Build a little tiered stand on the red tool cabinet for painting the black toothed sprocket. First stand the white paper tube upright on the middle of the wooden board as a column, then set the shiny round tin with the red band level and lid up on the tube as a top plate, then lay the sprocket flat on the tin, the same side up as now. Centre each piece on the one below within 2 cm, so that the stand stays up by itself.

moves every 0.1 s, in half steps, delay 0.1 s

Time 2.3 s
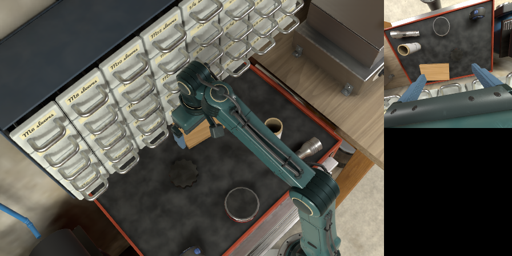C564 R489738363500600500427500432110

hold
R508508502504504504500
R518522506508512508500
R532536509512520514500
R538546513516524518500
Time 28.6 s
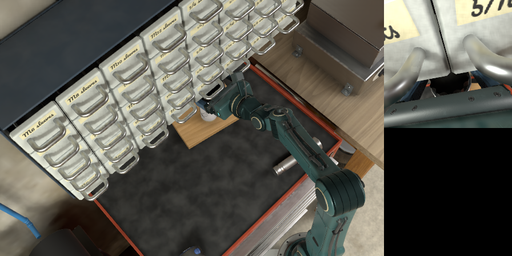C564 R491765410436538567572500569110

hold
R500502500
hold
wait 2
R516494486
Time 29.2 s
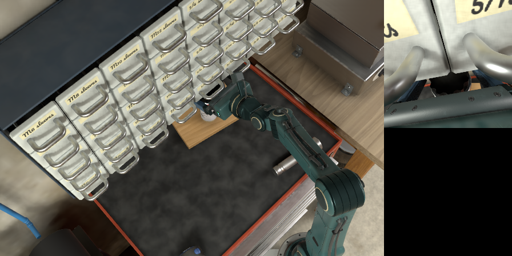C564 R491765410436538567572500569110

R531488469
R555478445
R566472428
R576468420
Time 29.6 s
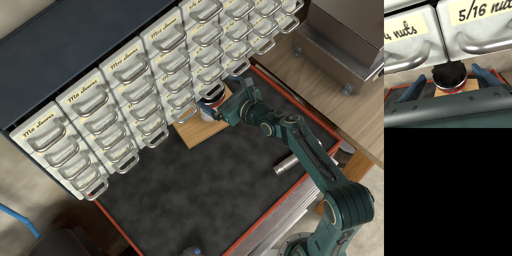C564 R496763405436538567572500569110

R574470420
R560478436
R543484453
R523492475
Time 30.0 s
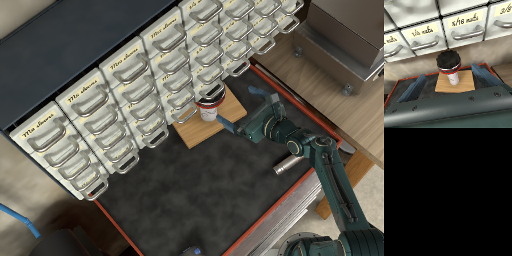C564 R511757389436538567572500569110

hold
hold
hold
hold
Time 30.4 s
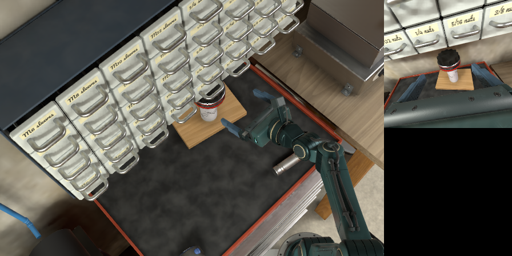C564 R513756387436538567572500569110

hold
hold
hold
hold
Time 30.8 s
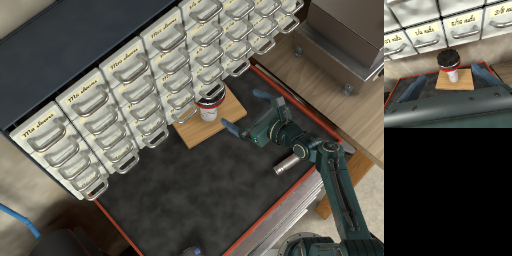C564 R513756387436538567572500569110

hold
hold
hold
hold
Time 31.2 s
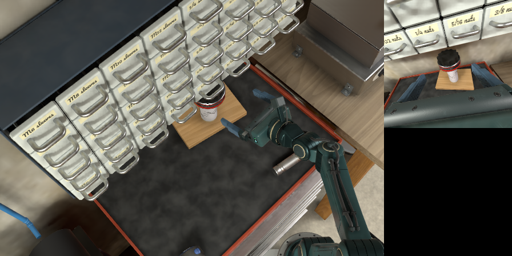C564 R513756387436538567572500569110

done
